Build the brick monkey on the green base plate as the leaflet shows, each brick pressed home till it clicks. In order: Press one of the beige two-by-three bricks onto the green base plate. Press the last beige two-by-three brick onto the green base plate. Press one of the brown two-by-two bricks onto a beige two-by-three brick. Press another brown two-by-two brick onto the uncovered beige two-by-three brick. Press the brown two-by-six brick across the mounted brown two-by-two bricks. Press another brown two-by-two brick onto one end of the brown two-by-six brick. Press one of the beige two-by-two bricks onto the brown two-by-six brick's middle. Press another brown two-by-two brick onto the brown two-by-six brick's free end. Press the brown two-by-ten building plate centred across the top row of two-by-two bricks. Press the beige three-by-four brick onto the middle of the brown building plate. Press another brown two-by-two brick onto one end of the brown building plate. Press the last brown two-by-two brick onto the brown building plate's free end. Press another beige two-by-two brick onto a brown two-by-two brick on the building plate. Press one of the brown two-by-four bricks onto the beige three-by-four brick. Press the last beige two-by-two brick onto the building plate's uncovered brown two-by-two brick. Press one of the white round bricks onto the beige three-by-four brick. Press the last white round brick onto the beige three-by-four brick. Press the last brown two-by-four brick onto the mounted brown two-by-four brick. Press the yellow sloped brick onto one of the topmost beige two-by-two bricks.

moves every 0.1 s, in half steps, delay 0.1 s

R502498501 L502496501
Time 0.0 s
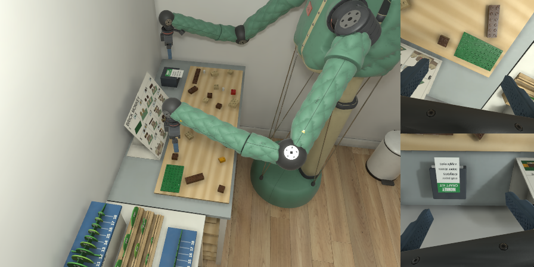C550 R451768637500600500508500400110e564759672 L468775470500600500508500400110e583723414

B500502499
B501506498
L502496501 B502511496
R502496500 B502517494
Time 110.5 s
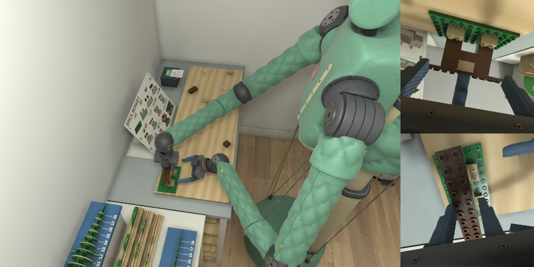C550 R457813456500600500599500486034e553760538 L472814454414549511487500401110e570772334

hold
hold
R502496501500500500466
hold
hold
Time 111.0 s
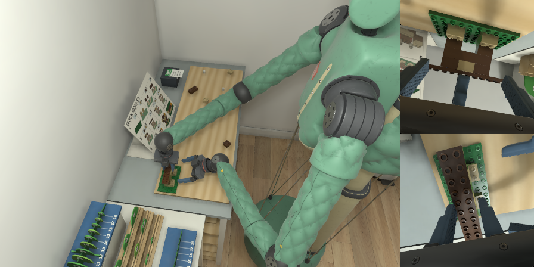C550 R457813456500600500599500486033e553760538 L472814454414549511487500401110e570772334

hold
R502500501
R502506501
R502514501
R502526501
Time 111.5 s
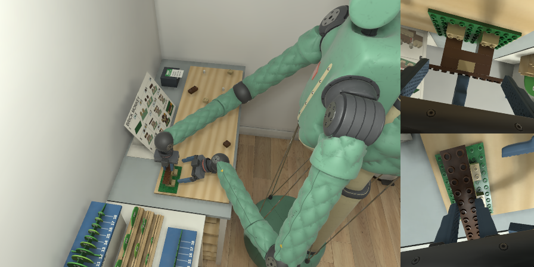C550 R457813456500600500599500486025e553760538 L472814454414549511487500401110e570771334

R502534501
R500532502
hold
hold
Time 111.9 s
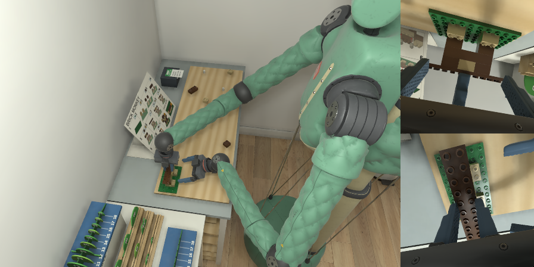C550 R457813456500600500599500486025e553760537 L472814454414549511487500401110e570771334

hold
R503514503 L526482498
R503500503500500502510 L553466491500502498500
R503498503 L571452470e526480448
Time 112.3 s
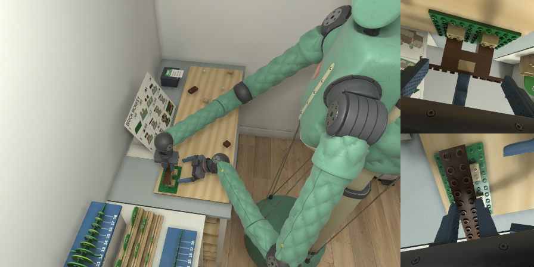C550 R457813456501600500599499486025e553760537 L475812453414550511487500401110e573771331

R505494505 L569446446500504500500e523464426
R516476517500502502500 L550452420e520446408
R527460534498504500529 L525462403500504500500e510432401
R544466561498504500500 L505470396500504498500e498420400
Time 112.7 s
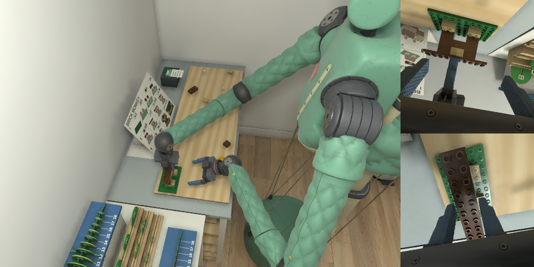C550 R458811458500600500599500486045e555760542 L486803440415550514484500401110e577761313

R557486587500506500500 L498480393498506492500e492412401
R566498599500506500500 L491480391498506490500e488402402
R564502599500506500500 L491480391498504490500e487396408
R568506599500506498500 L493478388498504492500e488388412
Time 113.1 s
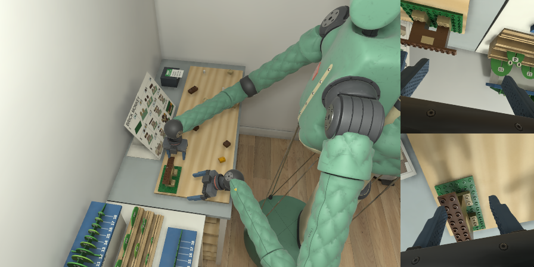C550 R470808475499600500598501482064e569763560 L485799417418555516480500402110e576740292

R565506597500508498500 L495480390498504492500e490384418
R568510599500508500500 L496480392498504490500e488382427
R566512599500506500500 L495480398496504491500e486384437
R565514597500506500500 L496482419496502491500
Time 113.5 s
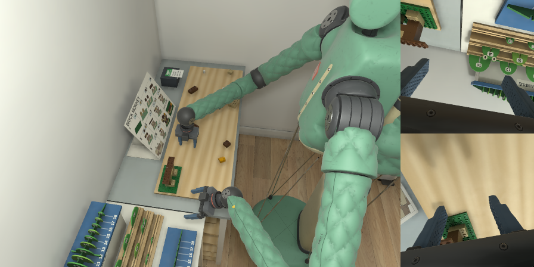C550 R484810495499600500597501477064e585763576 L484795394423561518478500403110e575715275

R563514598500506500500 L498488443498502492500
R566514599500506500500 L501494469
R563510598500508500500 L501498489500500498500
R565512595501508498500 L502498500
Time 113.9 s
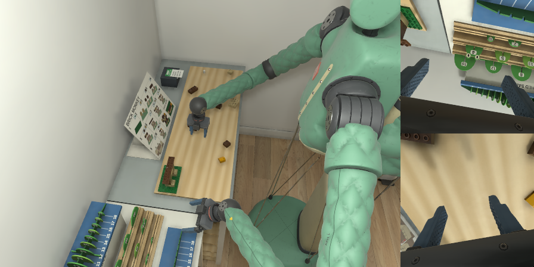C550 R497813516499600500596501472064e602759592 L483793384425564519476500403110e574705271

R565512597501506498500
R567512597500506500500
R565512595500506500500
R565512597500506500500
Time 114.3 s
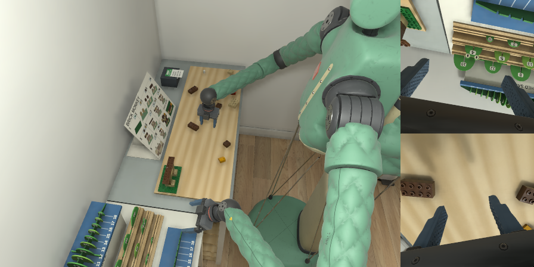C550 R511816535500600500595500467064e619751605 L483793384426564518476500403110e574705271

R565512597500508500500
R566512599500508500500
R565512597500506500500
R566512601500506500500
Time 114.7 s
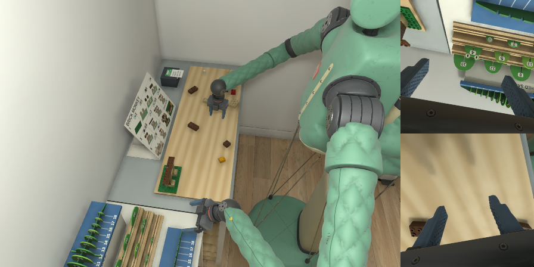C550 R524819555500600500593500463064e635739617 L483793384426564518476500403110e574705271

R565514597500506500500
R565512597500508500500
R565512595500506500500
R563514594500506500500
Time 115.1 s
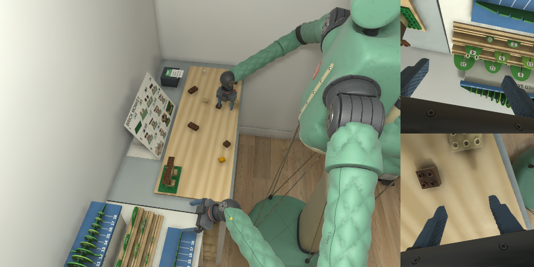C550 R538822576500600500591500458064e648724626 L483793384426564518476500403110e574705271

R559516586500506500500
R547520566500506500500
R529520542
R515514519
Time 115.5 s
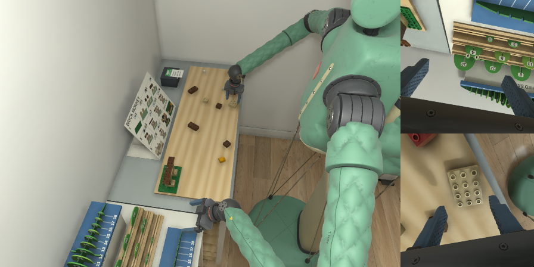C550 R548826592500600500589500455064e655714631 L483793384426564518476500403110e574705271

hold
hold
hold
hold
hold
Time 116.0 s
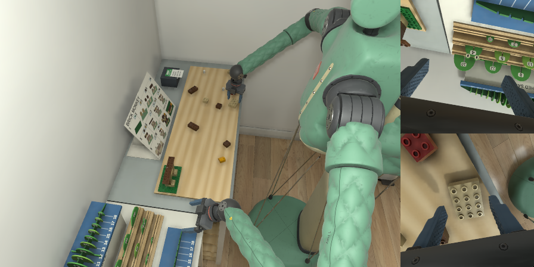C550 R549827593500600500589500455064e655714631 L483793384426564518476500403110e573705271

R500498498 L503498497
R499498496
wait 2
R502496500
R502498500
R502512500500502500500
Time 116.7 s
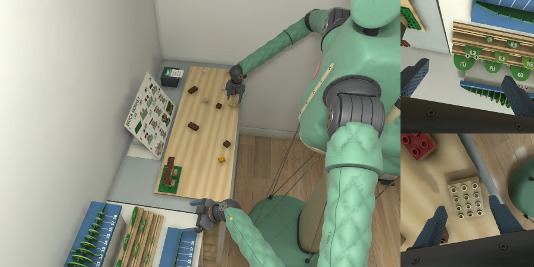C550 R549827593500600500589500455064e655714631 L483793384426564518476500403110e574705271

R504526499500504500500
R504532499500504500500
R502526500
R502514500500502500500
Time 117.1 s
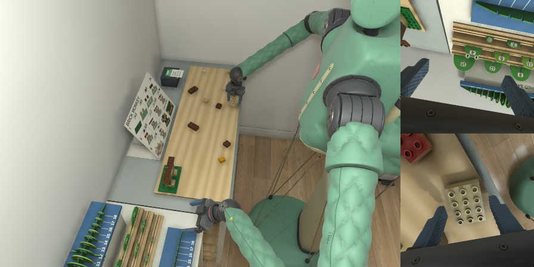C550 R549833593500600500588500453064e654718629 L483793384426564518476500403110e574705271

hold
hold
R502498500500500500460
R502498500500500500460
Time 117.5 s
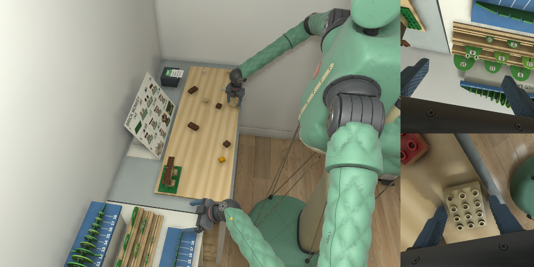C550 R549834593500600500588500452064e654719629 L483793384426564518476500403110e574705271

R502498500500500500460
R502496500500500500460
R501492498500500500490
R499472494500500500490
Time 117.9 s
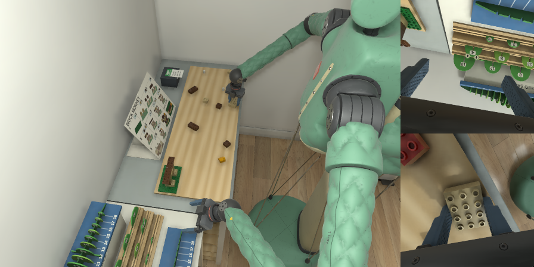C550 R549834593500600500588500452046e654718629 L483793384426564518476500403110e574705271

R492450485500500500490
R473442459500498500500
R456448431500494500500
R445462413500492500500
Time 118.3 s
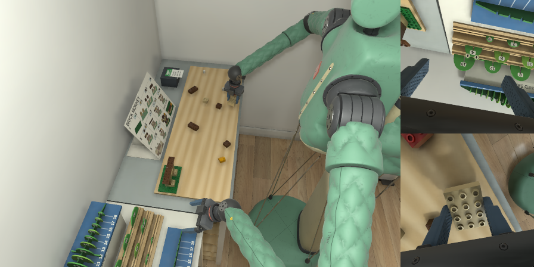C550 R544824585500600500589500454046e651719629 L483793384426564518476500403110e574705271

R442474409500492500500
R441480403500494500500
R441482405500494502500
R442482407500492502500
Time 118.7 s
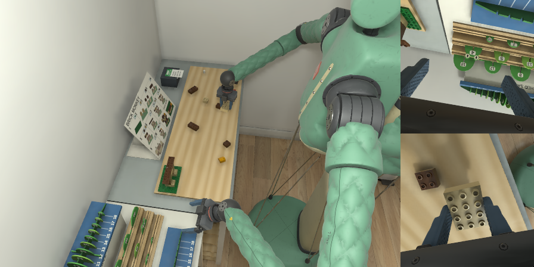C550 R532819566500600500591500458046e641733622 L483793384426564518476500403110e574705271

R443482405500492500500e433572445
R444482409500494500500
R444484409500494500500
R442484407500494500500
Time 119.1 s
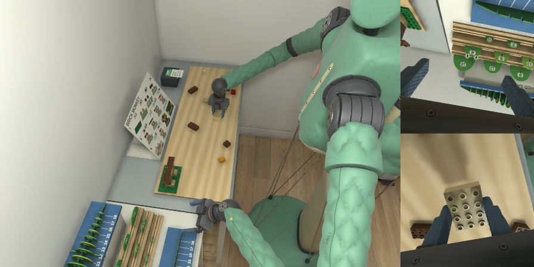C550 R519816546500600500593500463046e626746611 L483793384426564518476500403110e574705271

R442482409500494500500
R442482407500492502500
R442480407500492502500
R444482409498492500500
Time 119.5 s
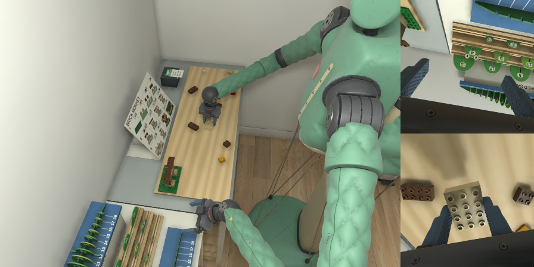C550 R506813527500600501595500468046e610755599 L483793383426564518476500403110e574705271

R442482409498494500500
R444482409500494500500
R442480407500494502500
R442482409500492500500
